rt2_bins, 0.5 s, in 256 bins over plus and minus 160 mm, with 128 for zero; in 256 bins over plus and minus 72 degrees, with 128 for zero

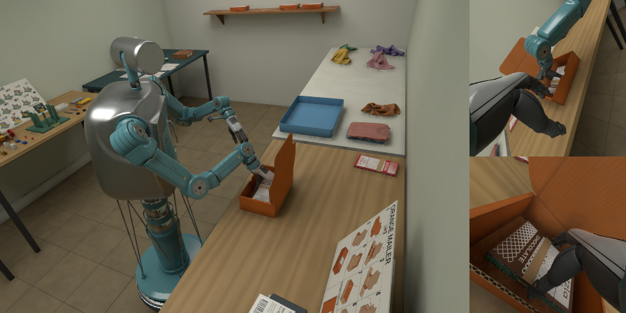R 537 -89 787, -5 -4 -100, 85 -52 -2, 96, tips 13 -8 124, 20 111 120, 3 111 123. L 445 138 917, 19 -10 -98, -41 90 -17, 74, tips 15 -2 125, 21 -91 125, 4 -91 125. Base. Camera 381 -1135 1686, 2 83 -55, 99 -9 -9

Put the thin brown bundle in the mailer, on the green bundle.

0 130 130 133 127 127 128 19 129 129 129 128 128 128 128 128 128 128 128 128 128 128 128 59 128 128 128 128 128 128 128 128 128 128 128 128
